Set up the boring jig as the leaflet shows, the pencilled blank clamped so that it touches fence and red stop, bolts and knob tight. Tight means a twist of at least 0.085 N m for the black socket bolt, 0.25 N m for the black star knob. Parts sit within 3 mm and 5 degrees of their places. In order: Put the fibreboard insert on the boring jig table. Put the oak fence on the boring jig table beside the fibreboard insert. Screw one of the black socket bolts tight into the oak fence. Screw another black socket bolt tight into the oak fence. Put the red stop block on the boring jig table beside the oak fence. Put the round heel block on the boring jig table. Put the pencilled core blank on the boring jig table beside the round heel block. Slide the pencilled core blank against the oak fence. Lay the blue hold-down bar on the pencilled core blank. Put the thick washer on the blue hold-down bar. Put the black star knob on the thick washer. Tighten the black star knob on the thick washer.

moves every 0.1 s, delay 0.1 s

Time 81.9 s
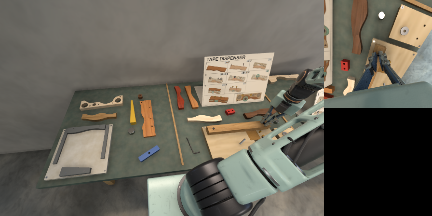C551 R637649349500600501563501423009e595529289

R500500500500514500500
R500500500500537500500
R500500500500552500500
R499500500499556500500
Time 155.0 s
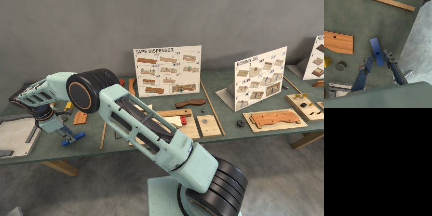C551 R381659330500600500557500418040e459556310

R500507500
R500503500
hold
hold
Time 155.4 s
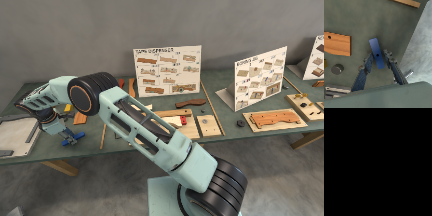C551 R381662330500600500557500418040e459557310

hold
R500500500500500500471
hold
hold
hold
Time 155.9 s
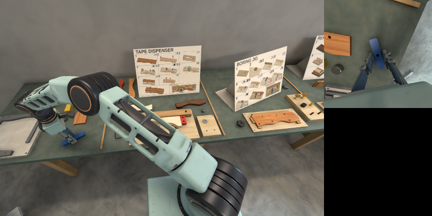C551 R381661330500600500557500418026e459557310

hold
hold
R501497500
R501490500
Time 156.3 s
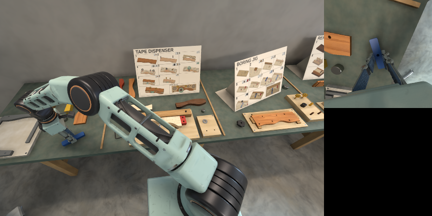C551 R381661330500600500557500418025e459556310

R501479501500501500500
R504467501500502500500
R513459501500506500500
R526458501500513500500
